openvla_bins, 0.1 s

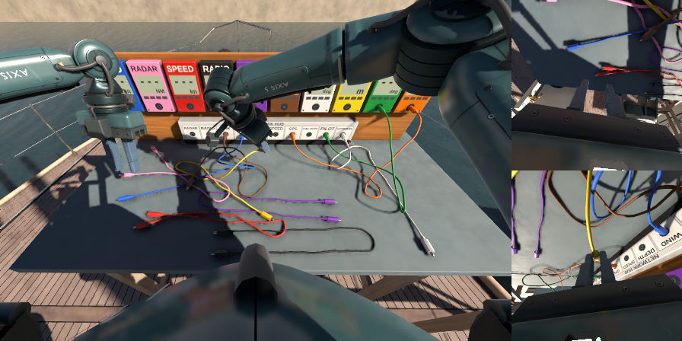R 19 -68 519, 38 38 84, -64 -55 54, 13. L -298 -11 426, -4 90 44, 99 9 -9, 31. Base. Head 0 46. Camera 439, 0 -70 -72

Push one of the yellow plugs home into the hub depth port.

126 123 137 136 110 102 0 128 128 128 128 128 128 71 128 128 128 128 128
